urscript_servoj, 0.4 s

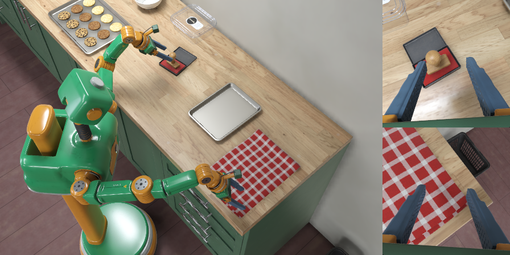R joints 104 7 -93 26 -92 67 16, 610 -123 977, 58 5 -81, 9 -100 0, 62. L joints 120 108 -66 106 -103 105 16, 275 495 1043, 57 32 -76, 47 -88 -2, 60. Torso joints 711. Camera 519 -808 2439, -6 55 -83, 100 8 -2
servoj([1.8124, 0.1137, -1.6297, 0.4610, -1.5975, 1.1706, 0.2805]) # right
rq_move(57) # right
servoj([2.1005, 1.8769, -1.1532, 1.8459, -1.7908, 1.8387, 0.2749]) # left
rq_move(64) # left
set_torso([0.711])

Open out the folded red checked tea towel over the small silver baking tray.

servoj([1.8048, 0.1210, -1.6029, 0.4780, -1.6285, 1.1753, 0.2909]) # right
servoj([1.8358, 1.7041, -0.9222, 2.0054, -1.6041, 2.0238, 0.6484]) # left
set_torso([0.713])
